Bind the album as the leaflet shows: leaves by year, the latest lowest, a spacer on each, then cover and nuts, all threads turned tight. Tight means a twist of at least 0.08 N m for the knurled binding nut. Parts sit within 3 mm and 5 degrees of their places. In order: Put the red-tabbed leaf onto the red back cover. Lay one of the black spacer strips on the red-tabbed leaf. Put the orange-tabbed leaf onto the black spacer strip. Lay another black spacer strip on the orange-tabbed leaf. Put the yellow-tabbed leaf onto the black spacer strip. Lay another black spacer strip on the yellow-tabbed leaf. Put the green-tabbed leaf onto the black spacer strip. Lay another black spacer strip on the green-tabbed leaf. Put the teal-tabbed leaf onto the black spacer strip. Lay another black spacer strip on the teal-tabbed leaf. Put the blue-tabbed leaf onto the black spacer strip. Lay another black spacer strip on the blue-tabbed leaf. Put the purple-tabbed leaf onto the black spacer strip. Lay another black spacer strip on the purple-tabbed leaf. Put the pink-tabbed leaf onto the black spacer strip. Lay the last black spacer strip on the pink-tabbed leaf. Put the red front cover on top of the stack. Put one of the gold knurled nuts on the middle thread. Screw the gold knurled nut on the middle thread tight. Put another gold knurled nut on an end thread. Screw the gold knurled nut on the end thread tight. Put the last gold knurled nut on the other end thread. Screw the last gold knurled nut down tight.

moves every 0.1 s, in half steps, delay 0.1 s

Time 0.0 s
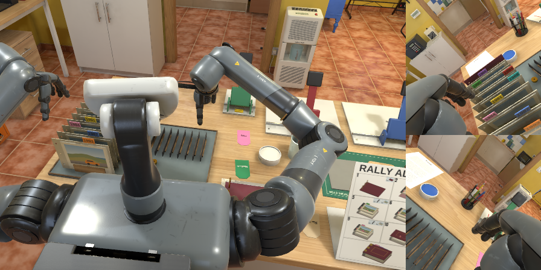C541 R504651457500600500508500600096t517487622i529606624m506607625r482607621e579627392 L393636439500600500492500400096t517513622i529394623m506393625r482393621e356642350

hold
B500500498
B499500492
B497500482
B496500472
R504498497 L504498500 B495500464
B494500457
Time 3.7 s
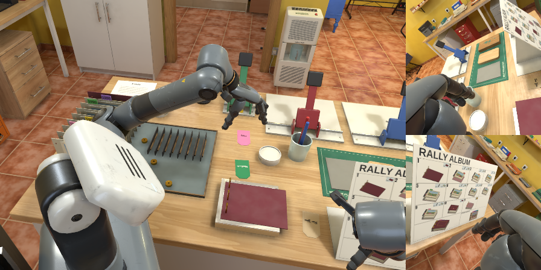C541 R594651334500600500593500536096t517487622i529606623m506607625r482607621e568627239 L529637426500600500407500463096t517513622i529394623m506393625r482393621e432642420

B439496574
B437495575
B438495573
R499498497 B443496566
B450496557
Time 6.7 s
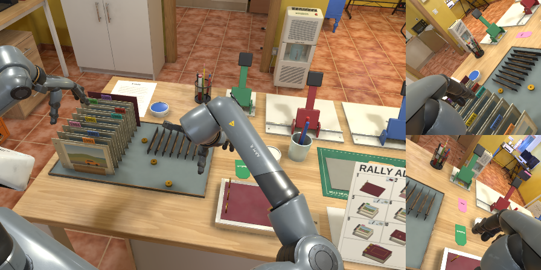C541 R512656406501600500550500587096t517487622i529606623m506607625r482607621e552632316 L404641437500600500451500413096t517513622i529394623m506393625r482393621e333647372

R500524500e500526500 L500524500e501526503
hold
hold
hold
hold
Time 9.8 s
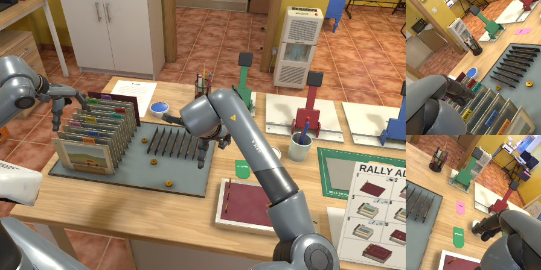C541 R512647407500600500550500587096t517487622i529606623m506607625r487541567e551632318 L404647437500600500451500413096t517513622i529394623m506393625r487460567e333652372

R500418500
R500428500e488472514
R500450500
R500472500
hold
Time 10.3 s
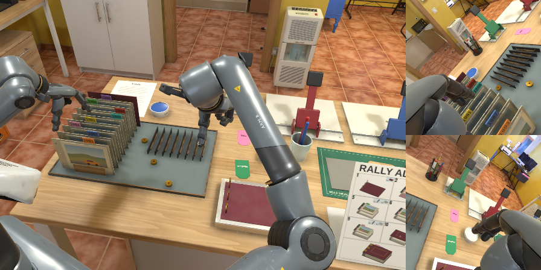C541 R512629407500600500550500587096t517487622i529606623m506607625r487541567e548622322 L403647437500600500451500413096t517513622i529394623m506393625r487460567e333652372

hold
hold
hold
R498500499501500503500
R493502501503500508500
R487506504504500513500e504502493
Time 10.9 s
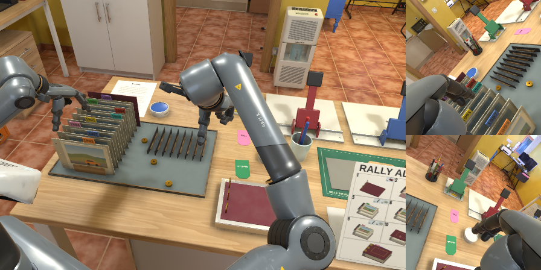C541 R512628407499600501550500587096t517487622i529606623m506607625r487541567e548622322 L404647437500600500451500413096t517513622i529394623m506393625r487460567e333652372

R479508505506500519500e508506488
R475506505507502526500e507508490
R469506504509502536500e512514486
R464506504509504543500e515518480
R458500503508506549500e515518479
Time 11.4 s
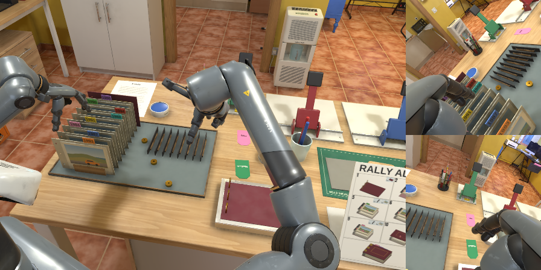C541 R504630408475596507550507586096t517487622i529606623m506607625r487541567e550624320 L403647437500600500451500413096t517513622i529394623m506393625r487460567e333652372

R453494503507508557500e513516480
R454484501506510566500e515518474
R457474500503514573500e516522472
R462460499500518583500e515520472
R470450501495522592500e517526466
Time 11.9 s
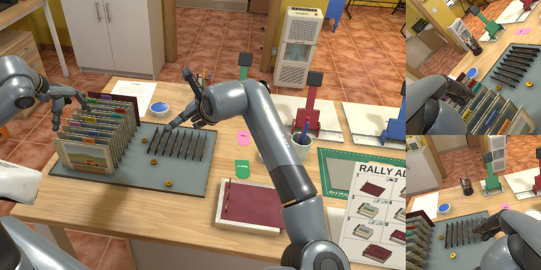C541 R490625409426565517547532582096t517487622i529606623m506607625r487541567e554628314 L404647437500600500451500413096t517513622i529394623m506393625r487460567e333652372

R486438502489526600500e518526464
R506428505484530606500e517520462
R532426512478532612500e516522456
R561426518475534620500e515522454
R594434523469538626500e513526453
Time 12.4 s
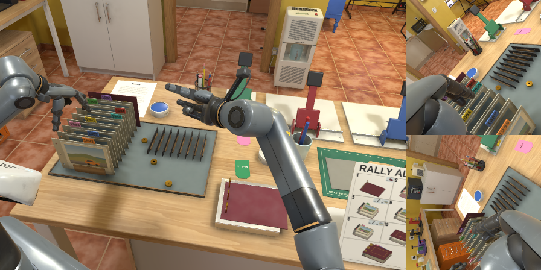C541 R490603412410482539513575565096t517487622i529606623m506607625r487541567e558634304 L403647437500600500451500413096t517513622i529394623m506393625r487460567e333652372

R621450526465538630500e511524452
R629462526464532628500e508514462
R604468520467520618500e505508478
R569466515471506604500e501506494
R542466515474494595500e498506508
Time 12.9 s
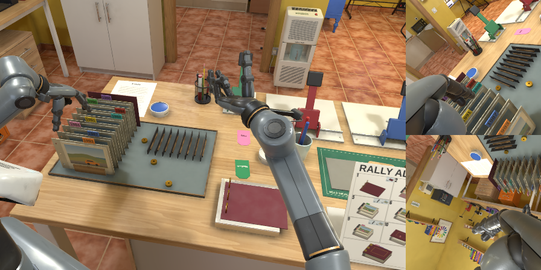C541 R522589419483433572439565545096t517487622i529606623m506607625r487541567e561638293 L404647437500600500451500413096t517513622i529394623m506393625r487460567e333652372

R531472518473490592500e497502514
R530484520470488593500e498498513
R527500523467486591500
R521514524464486587500
R514524525461486585500
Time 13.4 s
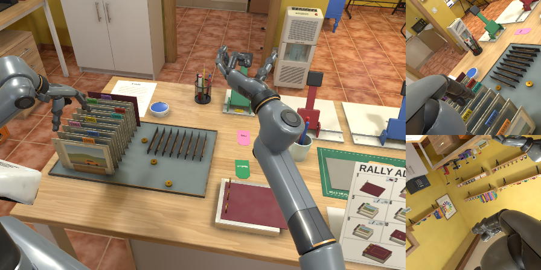C541 R532586425523461589403502526096t517487622i529606623m506607625r487541567e560638296 L404647437500600500451500413096t517513622i529394623m506393625r487460567e333652372

R502534526460484583500
R496540525456486581500e496498512 Le498500499
R494544524450490580500
R489546521439496579500
R493546514434504572500e495476518
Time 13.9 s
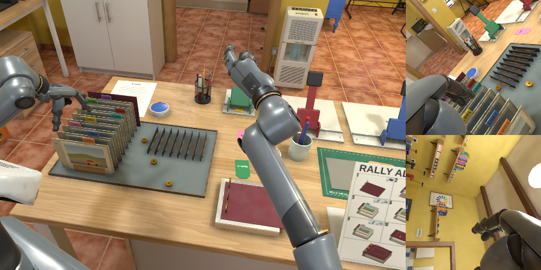C541 R532598433519521596424441528096t517487622i529606623m506607625r487541567e559636299 L404647437500600500451500413096t517513622i529394623m506393625r487460567e333652372

R503550499433510560500e496478512
R525554481435514548500e501476498 Le498498499
R550554465438520538500e504478484
R560552452443522532500
R558546444448522527500
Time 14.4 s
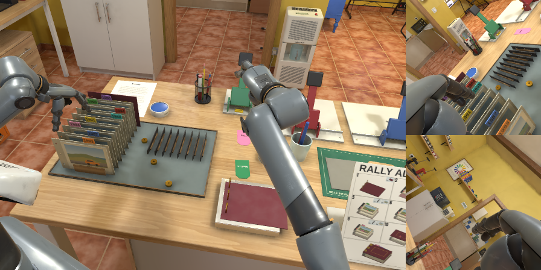C541 R538614428505577564463442573096t517487622i529606623m506607625r487541567e559630301 L404647437500600500451500413096t517513622i529394623m506393625r487460567e332652372

R548540441450520524500
R536532442455516522500
R528526440459514519500
R523520442462512517500
R517514446468510515500
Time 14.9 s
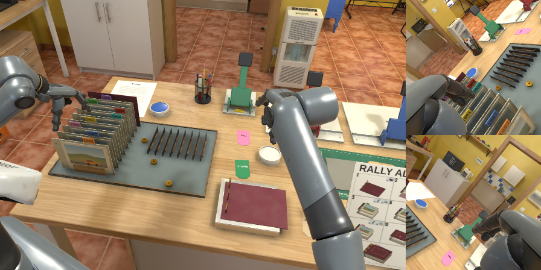C541 R549625410493596527487473595096t517487622i529606623m506607625r487541567e560625294 L404647437500600500451500413096t517513622i529394623m506393625r487460567e332652372

R514512451471510512500
R510508458477508510500e501498498
R507506465479504510500e500500496
R503504472483502507500e499496497
R504500479488502505500
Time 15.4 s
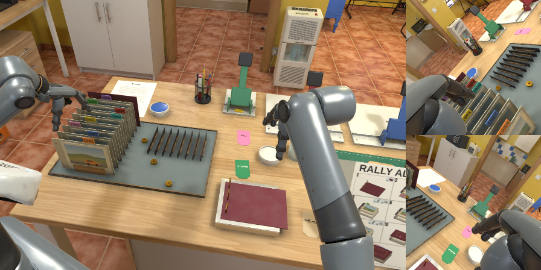C541 R551628399484599506495493600096t517487622i529606623m506607625r487541567e560623292 L404647437500600500451500413096t517513622i529394623m506393625r487460567e332652372

R502500487494502504500
hold
hold
hold
R500514504499502502500t500504501i500496501m500496500 L495508509502500496500t500496501i500504501m500504500
R501530507499502506500t500510502i499491501m500490500 L491518522505498494500t500490502i499509501m500510500
